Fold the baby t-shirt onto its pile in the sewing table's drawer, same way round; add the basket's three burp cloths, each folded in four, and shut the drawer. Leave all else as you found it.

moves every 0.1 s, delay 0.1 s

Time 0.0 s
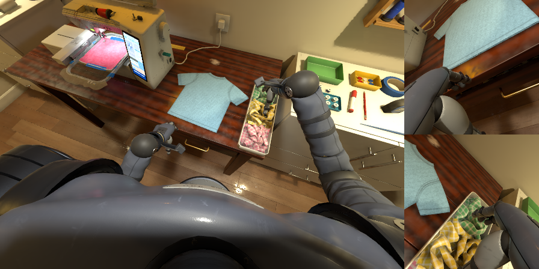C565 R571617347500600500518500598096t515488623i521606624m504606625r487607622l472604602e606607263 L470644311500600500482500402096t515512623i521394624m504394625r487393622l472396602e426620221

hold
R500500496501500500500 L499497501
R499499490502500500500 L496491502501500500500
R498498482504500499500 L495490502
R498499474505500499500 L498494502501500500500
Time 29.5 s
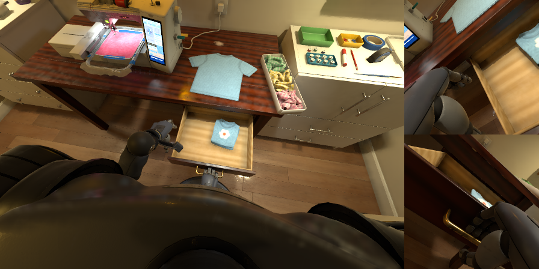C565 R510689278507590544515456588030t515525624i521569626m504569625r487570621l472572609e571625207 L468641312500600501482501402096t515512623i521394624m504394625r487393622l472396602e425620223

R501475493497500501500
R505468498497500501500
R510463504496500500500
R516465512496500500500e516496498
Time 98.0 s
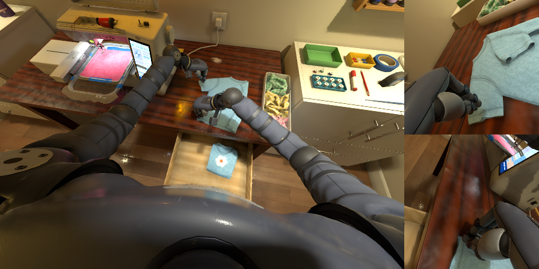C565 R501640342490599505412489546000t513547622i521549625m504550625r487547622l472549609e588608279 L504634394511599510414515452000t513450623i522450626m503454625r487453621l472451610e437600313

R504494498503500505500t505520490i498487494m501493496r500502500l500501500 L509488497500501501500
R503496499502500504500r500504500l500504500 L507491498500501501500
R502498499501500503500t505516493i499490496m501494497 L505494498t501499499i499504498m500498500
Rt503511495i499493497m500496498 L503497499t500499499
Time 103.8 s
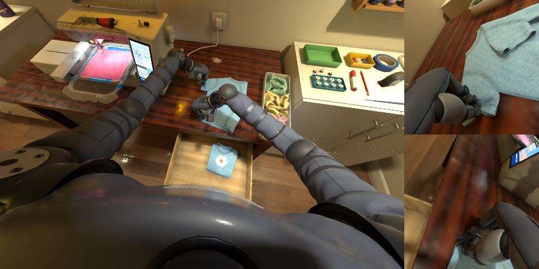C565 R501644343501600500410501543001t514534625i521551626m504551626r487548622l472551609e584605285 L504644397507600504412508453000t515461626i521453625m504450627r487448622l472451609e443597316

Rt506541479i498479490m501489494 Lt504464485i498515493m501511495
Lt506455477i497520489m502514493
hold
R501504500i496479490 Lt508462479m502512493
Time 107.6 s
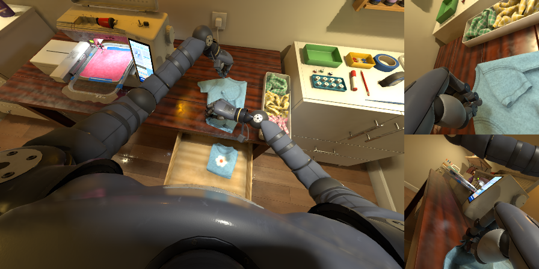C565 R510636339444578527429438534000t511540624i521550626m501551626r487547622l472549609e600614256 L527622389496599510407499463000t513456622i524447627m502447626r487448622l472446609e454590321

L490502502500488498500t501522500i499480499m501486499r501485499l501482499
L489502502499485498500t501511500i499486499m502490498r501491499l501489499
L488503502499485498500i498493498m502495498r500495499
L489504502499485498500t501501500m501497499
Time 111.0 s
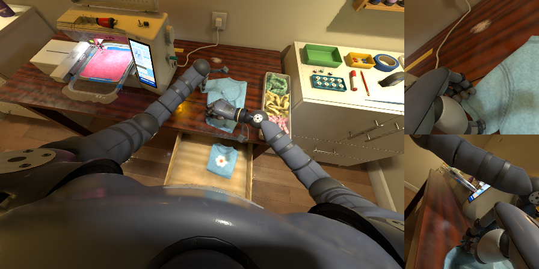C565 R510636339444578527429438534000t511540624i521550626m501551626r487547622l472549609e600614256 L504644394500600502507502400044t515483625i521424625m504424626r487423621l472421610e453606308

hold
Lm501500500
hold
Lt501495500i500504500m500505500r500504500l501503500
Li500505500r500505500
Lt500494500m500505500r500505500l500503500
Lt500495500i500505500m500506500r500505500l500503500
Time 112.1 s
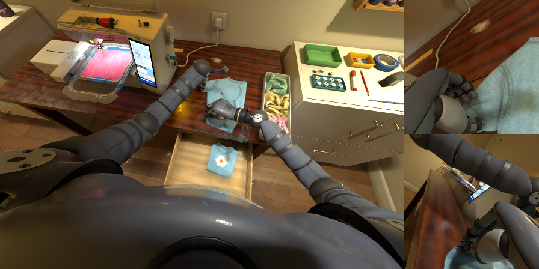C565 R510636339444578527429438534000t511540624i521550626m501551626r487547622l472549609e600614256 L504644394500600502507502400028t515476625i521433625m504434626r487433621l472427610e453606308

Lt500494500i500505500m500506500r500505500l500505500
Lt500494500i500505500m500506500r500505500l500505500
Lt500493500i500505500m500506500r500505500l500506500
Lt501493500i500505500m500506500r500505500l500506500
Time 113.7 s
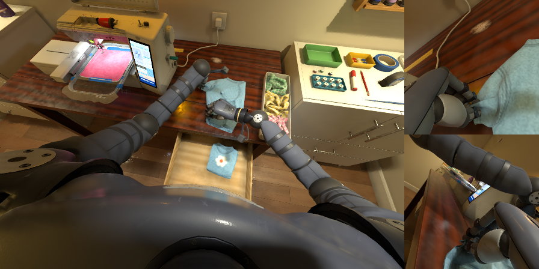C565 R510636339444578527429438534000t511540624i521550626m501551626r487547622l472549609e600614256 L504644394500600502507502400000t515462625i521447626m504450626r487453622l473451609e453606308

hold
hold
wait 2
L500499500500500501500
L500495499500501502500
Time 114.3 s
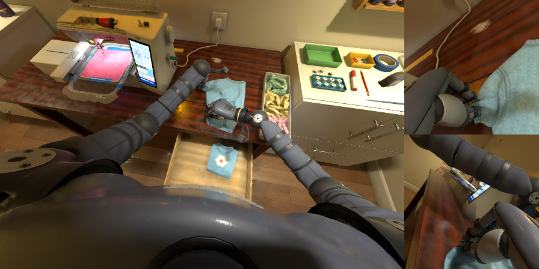C565 R510636339444578527429438534000t511540624i521550626m501551626r487547622l472549609e600614256 L504644394500600502507502400000t515461625i521447626m502451626r487453622l473451609e453606308

L501490499500503503500
R499500499 L503485499500504503500
L505481498501505504500
L507478497501506505500
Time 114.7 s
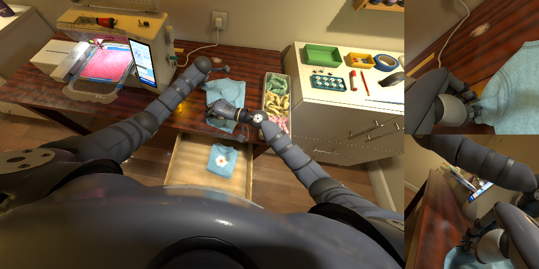C565 R510636339444578527429438534000t511540624i521550626m501551626r487547622l472549609e601614256 L505640394497600502503502400000t515461625i521446626m502451626r487453622l473451609e453605309

L510478497501506506500
L514480496502506506500
L516482494502507506500i497524489
L517484494501507506500
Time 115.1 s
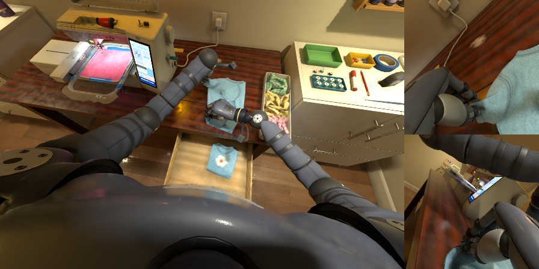C565 R510636339444578527429438534000t511540624i521550626m501551626r487547622l472549609e600614256 L509631392488599505493504400000t515461625i521446626m502452626r487453622l473451609e456602311

L519486493501506506500t505460478
L520489492501506506500
L522492492501506506500
L522494492501506506500i496525488
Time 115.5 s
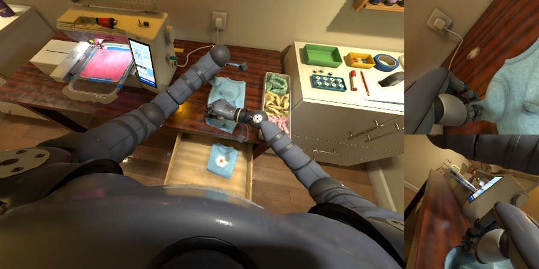C565 R510636339444578527429438534000t511540624i521550626m501551626r487547622l472549609e600614256 L517625390480598509483505402000t516460625i523446627m502452626r487453622l473451609e461599313

R501500500501500501500 L523496492501506506500e513491504
R502500499501500502500 L523498492501506506500e511489506
R504502497502500504500 L523501491501506506500e511488506
R508503496503500506500e499504488 L523504491501506506500e512487506
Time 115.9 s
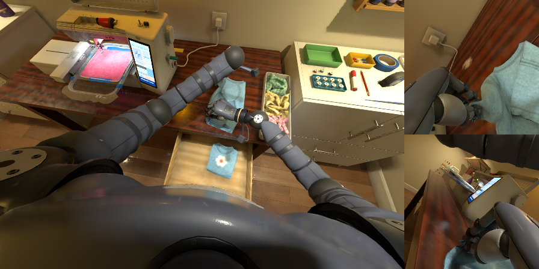C565 R511636339443577528430437534000t511540624i521550626m501551626r487547622l472549609e600615255 L527623386471595513473505404000t516460625i522445627m502452626r487453622l473451609e467595315

R510503496503500506500 L523506492500506506500e513486506
R510504497502500504500 L522509492500506506500e514486505
R508505497 L520512492500506506500e514488503
R507505497 L518514493500506506500e515489501
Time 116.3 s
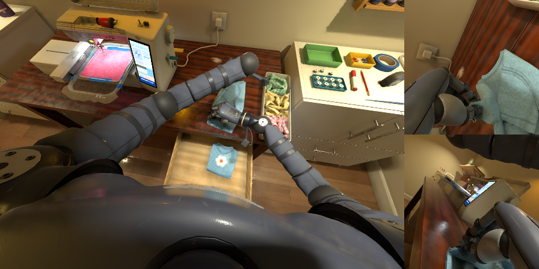C565 R514637338437572530436430531000t511540624i521550626m501551626r487547622l472549609e599617250 L537625383463592516464502407000t516460625i522445627m502452626r487453622l473451609e473589318

R506507497 L517516494500506506500e516490500
R506506498 L515518495500506507500e517490499
R504505499 L512517496499505506500e515491498
R503505499 L509514497499504504500e512492498
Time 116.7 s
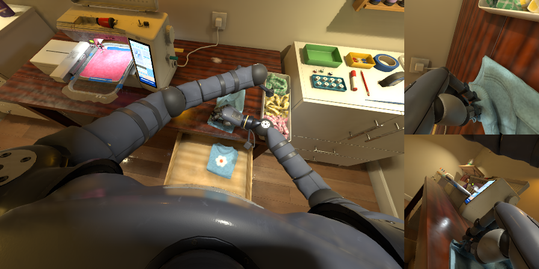C565 R517640337437571530436430531000t511540624i521550626m501551626r487547622l472549609e600617247 L544632380455587520456498410000t516460625i522445627m502453625r487453622l473451609e480584318

R501504499 L505511498500503503500e508494499
R500502499 L503508498500502502500e505497499
R500501500t509537480 Le502499500
hold
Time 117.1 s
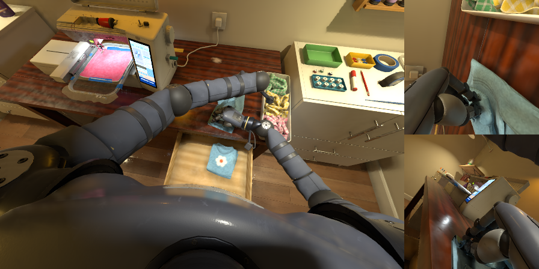C565 R518641336437571530436430531000t511540624i521550626m501551626r487547622l472549609e599618246 L547638379452585522452495412000t516460625i522445627m502453625r487453622l473451609e484582317

L500500500
hold
hold
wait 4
R503499499498500496500t508534483i498480491m504489494r500501500l500501500 L504500499t503464481i497522490m503508495r500498500l499499500
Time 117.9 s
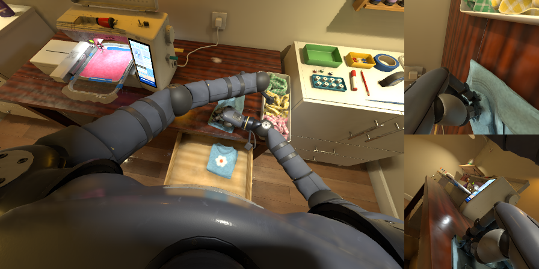C565 R518641336437571530436430531000t511540624i521550626m501551626r487547622l472549609e599617246 L547638379452585522452495412000t516460625i522445627m502453625r487453622l473451609e485582317

R506498499497500493500t506518493i499493497m503498497r500507500l499505500 L507500499t501482491i498508496m502499497r500492500l499495500e508494498
R505498499498500495500t504498499i500509500m501509499r500511500l499515501 L506499499t499504498i499492500m501490499r499485500l498485501
R502500500t503491500i500512500m499512499r500514500l501511500 Lt498513500i499490499m499485500r500484500l500484500
R500500500t504489501i500513499m500511500r500511500l501509500 Lt498515500i500491498m500484500l501489500
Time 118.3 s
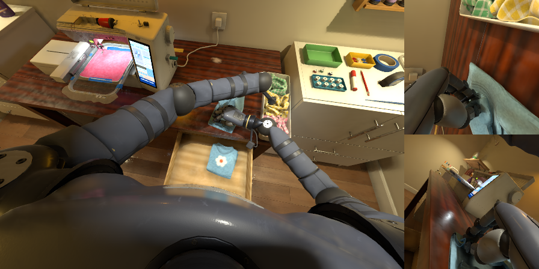C565 R520641336442576528431436533001t513539623i521555626m504556625r487556622l471559610e603615248 L549638379452585522452495412002t517460623i521441626m504446624r487442622l471441610e487580317

Ri500509499m500505500r500506500l501505499 L499500500t498511501m500490501r501494500l501494499
Rt500497501i500503500 Lt500503500i500498500m500497500
Ri500499500m500499500 Lm500501500r500499500
Rt500501500 Lt500499500i500501500
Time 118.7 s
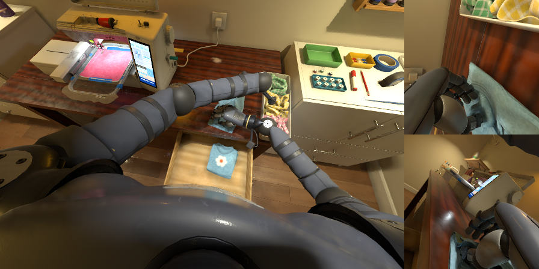C565 R520641336442576528431436533020t515529625i521565625m504564625r487564622l473566609e604614248 L549638379452585522452495412024t515473624i521434625m504433625r488434622l472432609e487580317

Li500501500m500501500
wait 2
R503497499499500498500t500496500i500504500m500504500r500504500l500504500 L501494499500501499500t500504500i500495500m500495500r500495500l500495500
R507493497498500496500t500489500i500511500m500511500r500510500l500511500 L501488499500501498500t500509500i500491500m500491500r500491500l500491500e492494507
R512490495497500494500r500510500 L501483499500501496500t500508500e488489511
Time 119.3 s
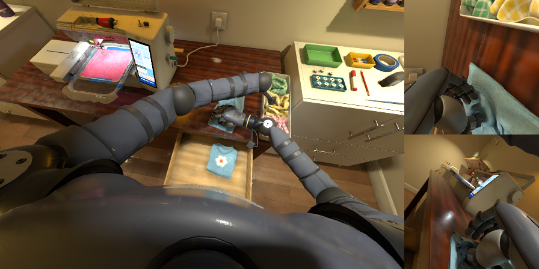C565 R521641336443577528430437533020t515529625i521564625m504564625r487565622l473567609e605614249 L549637379452585522451495413024t515473624i521434625m504433625r487433622l472431609e486580317

R515488494496501492500 L500481498499501494500e484491512
R518486494495503491500 L498481496498501493500e481491513
R520487494494506491500 L495483496497501493500e478490513
R519488494494509493500 L490486495496501493500e477492513
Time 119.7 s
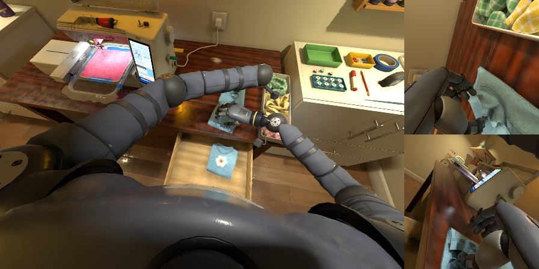C565 R528636333453585524424447538039t515520625i521574625m504574625r487574622l473577609e614606250 L549629378460589522450498414040t515481624i521426625m504426625r487425622l472423609e479576322

R518488495494511494500 L486488494496501494500
R516489495494512494500 L481489494496501494500
R516490496494512493500 L477490493495501493500
R516491496494512493500 L474492492495501493500
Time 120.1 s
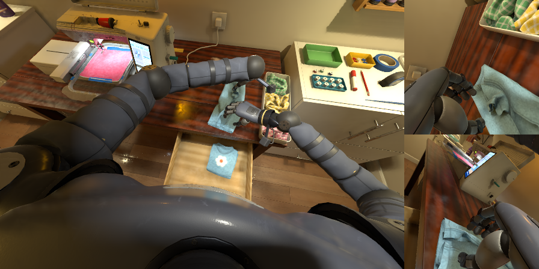C565 R536631331466591523427459555040t515519625i521574625m504574625r487575622l473577609e622599247 L544624375470594517448499415040t515481624i521426625m504426625r487425622l472423609e467574327

R515491496494512494500 L472493492496501494500
R515491496494512494500 L471495492496501494500e462510498
R516492497495512493500 L470496491495501494500
R516493497495513494500 L469497490495501494500
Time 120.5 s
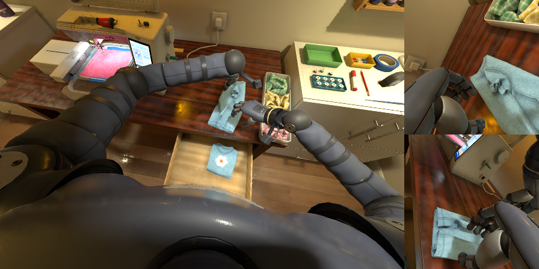C565 R544627329479596519435472571040t515519625i521574625m504574625r487575622l473577609e623598245 L532621371480597512446499416040t515481624i521426625m504426625r487425622l472423609e449577328

R517493497494513495500 L469498489496501494500
R518493498494512495500 L467500488497500495500
R519493499494512496500 L465500486497500496500
R518493499494512497500 L463500485497500496500
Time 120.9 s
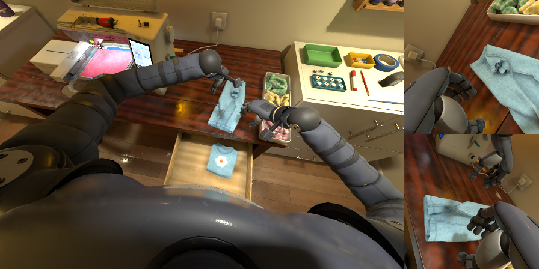C565 R552624328491599514448483584040t515519625i521574625m504574625r487575622l473577609e624598244 L518620366489599507445499416040t515481624i521426625m504426625r487425622l472423609e432580324

R518494499494512497500 L461501483497500496500e456497484
R517495500494512497500 L461500483497500496500
R516495501495511498500 L462500483497500497500
R514496501496509498500 L467500486498500497500
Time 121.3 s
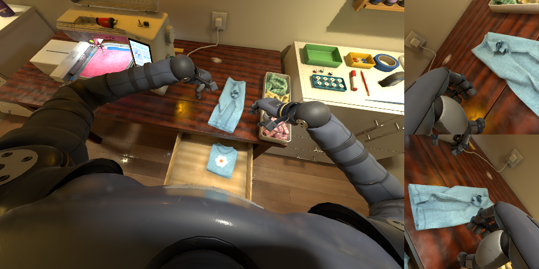C565 R561621327497600506465493593040t515519625i521574625m504574625r487575622l473577609e625596246 L502620358496600503445500416040t515481624i521426625m504426625r487425622l472423609e412580316

R512497501496508498500 L472500488498500497500
R509498501497506499500 L479500491
R506499500498503499500 L486500494499500499500
R503500500499502499500 L493500497
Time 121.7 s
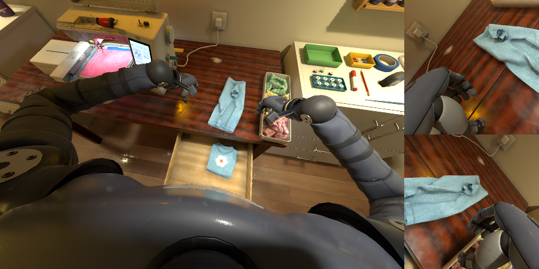C565 R566620328499600501476499597040t515519625i521574625m504574625r487575622l473577609e625595247 L489620353500600501445500416040t515481624i521426625m504426625r487425622l472423609e399577308

hold
hold
R500500500
R500500501t500506500i500496500m500495500r500495500l500495500 Lt500496500i500505500m500504500r500504500l501505500
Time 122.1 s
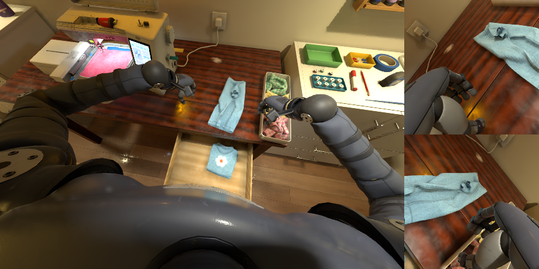C565 R567620328500600500478500598040t515519625i521574625m504574625r487575622l473577609e625595248 L488620352500600500445500416040t515481624i521426625m504426625r487425622l472423609e397577306

R500500505500498500500r500494500l500494500 L504500504501501500500t500495500m500505500r500505500
R501500511501496500500t500506500i500496500m500495500r500494500l500494500 L509500509501503500500t500495500i500505500m500505500r500505500l500505500
R501500518502495501500t500505500i500496500m500495500r500494500l500495500 L513501513502506499500t500496500i500505500m500505500r500505500l500505500
R501500524502493501500t500505500i500496500m500495500r500494500l500495500 L518501517503507498500t500496500i500505500m500505500r500505500l500505500
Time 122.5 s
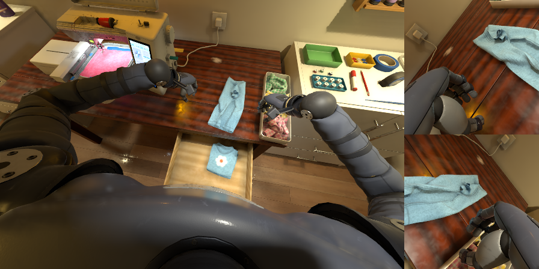C565 R567620331500600501474499597029t515526625i521570625m504569625r487568622l473570609e625595249 L490620355500600501442501418030t515476624i521431625m504431625r487430622l472429609e399577308

R501501530502491501500t500505500i500496500m500495500r500494500l500495500 L523501522504509498500t500496500i500505500m500505500r500505500l500505500
R501502535502490501500t500505500i500496500m500495500r500494500l500495500 L527501526505511498500t500496500i500506500m500505500r500505500l500505500
R500502537503489501500t500505500i500496500m500495500r500494500l500496500 L529502527505511498500t500496500i500506500m500505500r500505500l500505500e523500516
R500502537503489501500t500505500i500496500m500494500r500494500l500496500 L530503526505511498500t500496500i500506500m500505500r500505500l500505500
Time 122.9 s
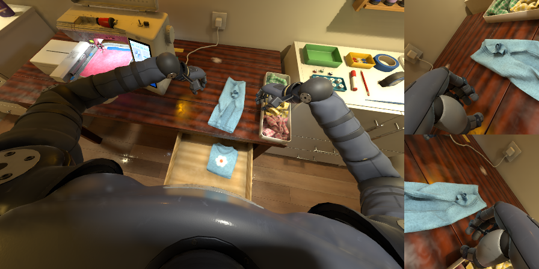C565 R567621345498600503461496592017t515532625i521565625m504562626r487560622l473564609e622595257 L501621365504600507431508428018t515471624i521438626m504437625r487437622l472436609e406579313

R499503536503489501500t500505500i500496500m500494500r500494500l500496500 L530503525505511498500t500496500i500506500m500505500r500505500l500505500
R498503536503489502500t499505500i500496500m500494500r500494500l500496500 L530503524506511497500t500496500i500506500m500505500r500505500l500505500
R498504536504489502500t499505500i500495500m500494500r500495499l500496500 L530504524506511497500t500496500i500506500m500505500r500505500l500505500
R498505536505490503500t500506500i500495500m500495500l500496500 L531504524505510497500t500495500i500505500m500505500r500505500l500505500
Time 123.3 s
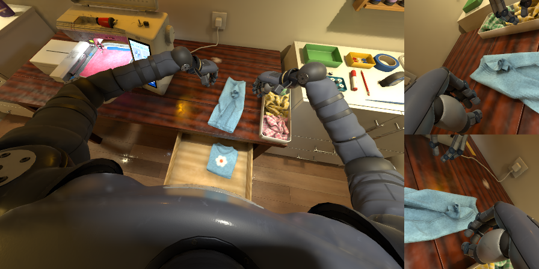C565 R566622362495600507446492584004t515538625i521560625m504555626r487553622l473559609e617594268 L515622376509599514420515442007t515466624i521445626m504444625r487443622l472442609e418579320

R498507536505492504500i500495500l500495500 L531505523505509496500t500495500m500505500r500505500l500504500
R497509536505493504500i500495500l500496500 L531506521505508496500t500495500
R496512535506493504500i500495500 L532507521505507496500t500495500
R496514535506494504500t501509496i500496498m500497498 L532509520505507495500t500497500
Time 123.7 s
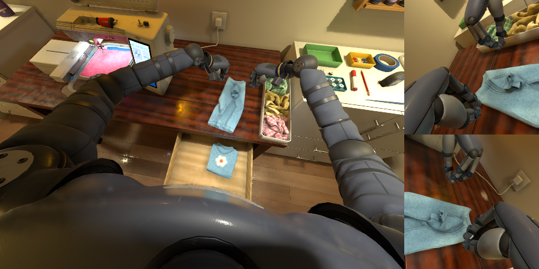C565 R565626378488598513436482575000t515542625i521554626m504551626r487551621l472554609e608594279 L529624387516597519414523455000t515461625i521449626m504449625r487449622l472447609e431580324

R495518532506493505500t502519492i499491496m500494497 L529513518505508495500t501490497i499506498m500503499
R494521527507492505500t502524490i499489495m500493497 L525518516505508495500t502482493i499510496m500505498
R494522518505495503500t502516494i499492497m500496498 L517522511503505497500t502481492i499511495m501505497
R496520509t501505498i499496498m501499499 L509523506t501490496i499507497m501502499
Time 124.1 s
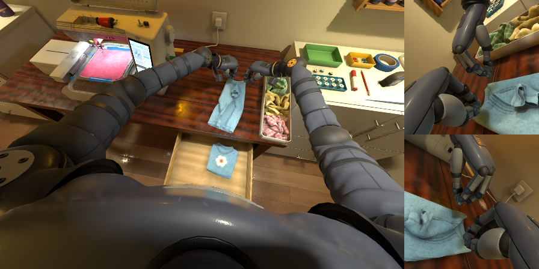C565 R562634392478596519430471565000t515547623i521554626m503549625r487551621l473553609e596593289 L541631395525594523411532466000t515457624i521449626m504451625r487449622l472447609e447582325

R498514503t500499500i500498500m501500500 L504520502t501495498i499505498m500501500
R498509501t500500499i500498499 L502515500t500500499i500503499m499500500
R499505500t500502499
L500502499
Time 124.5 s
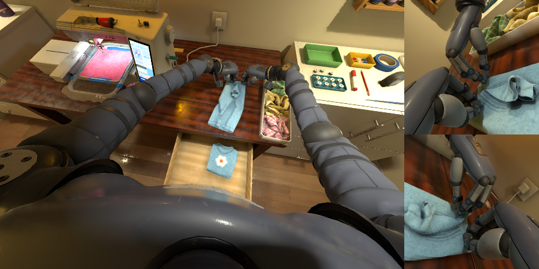C565 R560640394478596520430471565000t515544624i521554626m504550625r487551621l473553609e591593292 L543639396525594523411532467000t515458624i522449626m504451625r487449622l472447609e455586323

Lm501500500
hold
L500500500
R500504500 L500504500
